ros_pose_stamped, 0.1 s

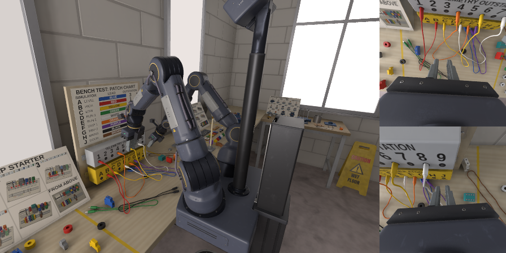R 610 -169 164, 58 7 -81, 13 -99 0, 12. L 517 77 262, 26 0 -96, 0 -100 0, 21. Base. Camera -167 678 679, 47 -82 -32, -86 -51 4
right_pose: {position: {x: 0.6104, y: -0.1694, z: 0.1640}, orientation: {x: -0.949, y: -0.062, z: -0.308, w: 0.018}}
right_gripper: {position: 0.0120}
left_pose: {position: {x: 0.5175, y: 0.0768, z: 0.2623}, orientation: {x: 0.991, y: -0.002, z: 0.133, w: 0.002}}
left_gripper: {position: 0.0206}
base: {forward: 0.0000, left: 0.0000, turn_left: 0.000}

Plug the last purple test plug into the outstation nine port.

right_pose: {position: {x: 0.5940, y: -0.1741, z: 0.1535}, orientation: {x: -0.954, y: -0.129, z: -0.267, w: 0.034}}
left_pose: {position: {x: 0.5175, y: 0.0762, z: 0.2624}, orientation: {x: 0.991, y: -0.002, z: 0.133, w: 0.002}}
base: {forward: 0.0001, left: 0.0000, turn_left: 0.000}
